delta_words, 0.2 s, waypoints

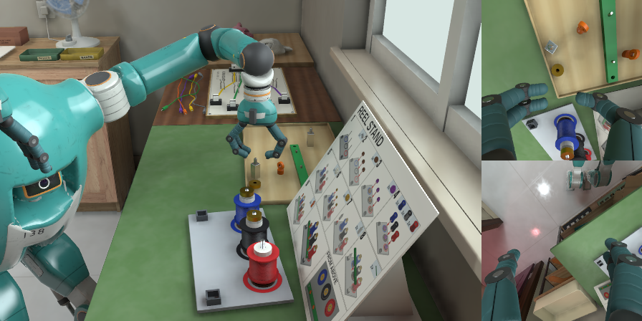R -353 348 616, 0 100 0, 54 0 84, 126, tips 0 -75 146, 12 74 147, -12 74 147. L 31 532 1048, 0 100 0, 96 0 -29, 37, tips 0 28 130, 12 -27 131, -12 -27 130. Base. Camera 628, -1 46 89, 100 2 0

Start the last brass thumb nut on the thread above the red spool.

R right 0 L down 11 away 14 ccw 4t500500500i500500500m500500500 B500500500
